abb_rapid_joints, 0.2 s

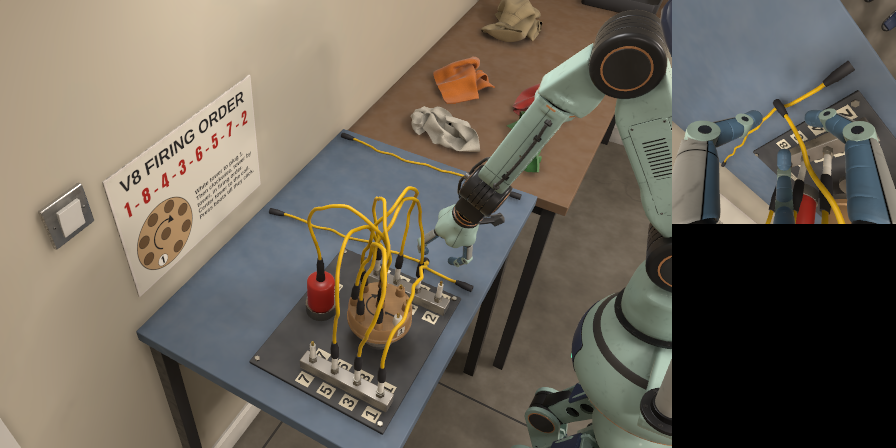R joints -8 19 134 -77 14 -23, 407 4 916, 32 -18 -93, -23 94 -26, 55, tips 0 -36 146, 31 17 147, -31 18 146. Torso joints 292. Base. Camera 113 960 1904, 37 -63 -69, -86 -52 1
MoveAbsJ [-8.1,18.6,134.2,-76.8,14.1,-23.3], vmax, fine, tool0;
g_MoveTo 55.5;
Set_thumb [0.0,-36.3,146.1];
Set_index [30.9,17.5,146.7];
Set_middle [-30.5,18.0,146.4];
Set_torso [291.6];
Set_base [0.0,0.0,0.0];

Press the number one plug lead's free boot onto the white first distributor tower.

MoveAbsJ [-8.0,22.4,132.5,-87.7,13.9,-15.5], vmax, fine, tool0;
g_MoveTo 55.3;
Set_thumb [0.0,-37.1,146.1];
Set_index [31.1,17.5,146.7];
Set_middle [-30.1,17.8,146.5];
Set_base [-0.1,0.0,0.0];
